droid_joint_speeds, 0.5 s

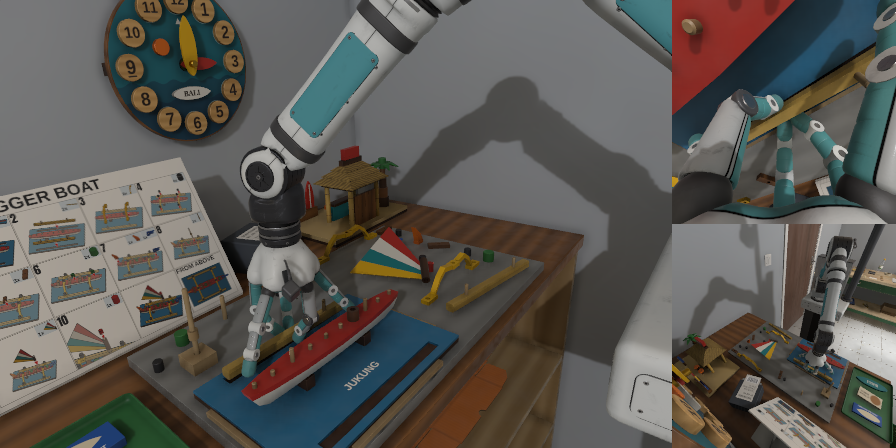R joints -22 38 97 1 44 21, 583 209 45, 0 1 -100, 100 0 0, 15, tips 0 -15 147, 106 -35 135, 9 13 146, -8 13 147, -101 -32 139. Torso joints 660. Base. Camera 119 588 432, 64 -69 -35, -75 -66 -6

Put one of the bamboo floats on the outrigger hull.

[0.00, 0.00, 0.00, 0.00, 0.00, 0.00, 0.87, 0.000, -0.012, 0.002, 0.000, 0.000, 0.000, 0.007, 0.009, 0.001, -0.007, 0.010, 0.002, 0.004, 0.001, 0.003, 0.000, 0.000, 0.000, 0.000]
